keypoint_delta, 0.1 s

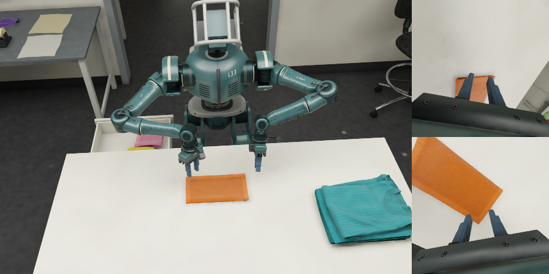R -112 1373 1145, 2 98 -17, -64 -12 -76, 38. L 176 1390 1173, -7 90 -44, 2 -44 -90, 30. Base. Camera 2281, -3 71 70, 100 4 0

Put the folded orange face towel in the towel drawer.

R518503494506501502487503507 L510493496500503506500501507 B500500500
